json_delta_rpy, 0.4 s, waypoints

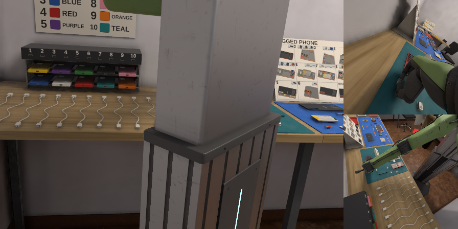R 367 -658 1, 4 -5 -100, -67 -74 2, 3, tips 18 33 107, 19 58 108, 7 44 69, -10 41 61. Base. Camera -371 461 355, 59 -75 -31, -77 -64 7

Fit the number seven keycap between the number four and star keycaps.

{"arm": {"position": {"x": -0.4, "y": 0.2, "z": 2.3}, "rotation": {"roll": 0.1, "pitch": -0.1, "yaw": 0.0}, "grip": 0.00, "thumb": {"thumb_x": 0.0, "thumb_y": 3.6, "thumb_z": -1.7}, "index": {"index_x": 1.0, "index_y": -4.8, "index_z": -2.3}, "middle": {"middle_x": 0.0, "middle_y": 0.0, "middle_z": -3.4}, "ring": {"ring_x": 0.0, "ring_y": 0.5, "ring_z": -2.6}}, "base": {"forward": -0.4, "left": 0.0, "turn_left": 0.0}}
